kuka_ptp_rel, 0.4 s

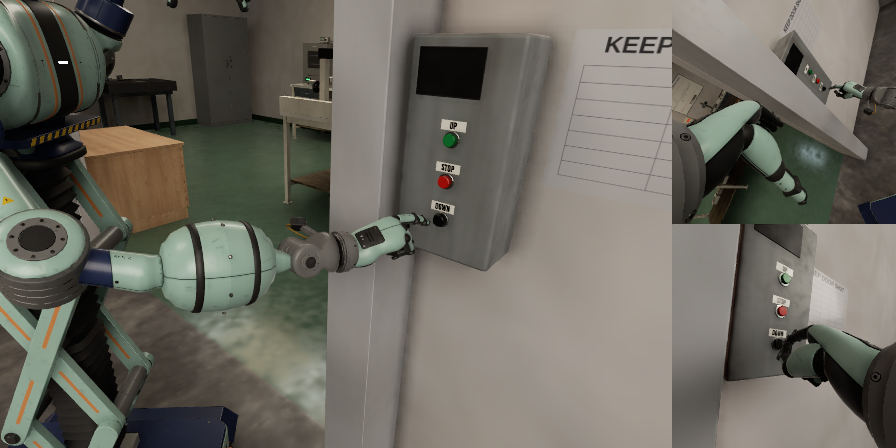R joints 43 36 -52 71 -139 -2 -140, 745 -186 969, 56 57 -60, 76 -6 65, 0, tips 33 78 95, 29 110 121, 6 40 64, -10 38 59. L joints 150 5 -101 94 111 -93 83, 407 -47 1369, -3 21 -98, -100 -10 1, 96, tips 15 12 123, 21 -106 124, 4 -106 125, -13 -107 122. Torso joints 482. Camera 571 -856 1297, 7 92 -39, 100 -7 3

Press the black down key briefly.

R: PTP_REL {A1 2.83, A2 -2.94, A3 -2.04, A4 -4.25, A5 0.03, A6 -0.69, A7 0.24}
L: PTP_REL {A1 0.09, A2 -0.12, A3 0.07, A4 -0.02, A5 0.07, A6 -0.06, A7 0.08}
